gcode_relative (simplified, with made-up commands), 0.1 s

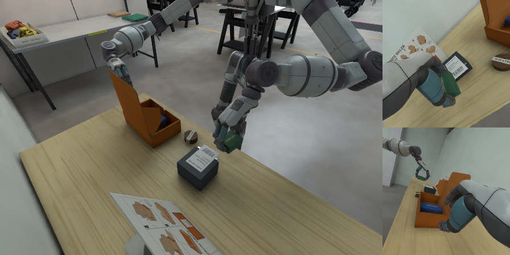R 699 -203 151, 1 57 -82, 34 77 54, 56, tips 21 20 153, 30 96 154, 6 97 155. L 606 404 140, 3 12 -99, -100 3 -3, 74, tips 22 -11 154, 30 -105 155, 6 -105 154. Base. Camera 1031 682 643, -48 -56 -67, -75 66 -2

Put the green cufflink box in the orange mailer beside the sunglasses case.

T1 G91 G1 X0.0 Y0.0 Z0.0 A0.0 B0.0 C0.0 S56.6
T2 G91 G1 X1.5 Y-23.9 Z0.8 A0.0 B0.0 C0.0 S59.4
